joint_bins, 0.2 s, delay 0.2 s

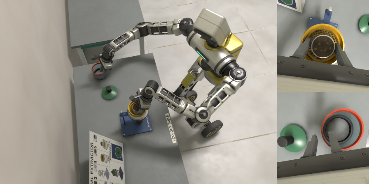R joints 66 47 -55 70 -119 78 21, 611 -375 85, 39 -3 -92, -9 -100 0, 30. L joints 82 16 -63 79 -118 94 36, 573 37 199, 38 -14 -92, -34 -94 0, 64. Torso joints 321. Base. Camera 839 631 1482, -22 -46 -86, -86 52 -6

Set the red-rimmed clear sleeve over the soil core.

127 127 127 126 127 125 127 14 137 130 133 128 135 138 127 148 128 128 128 128
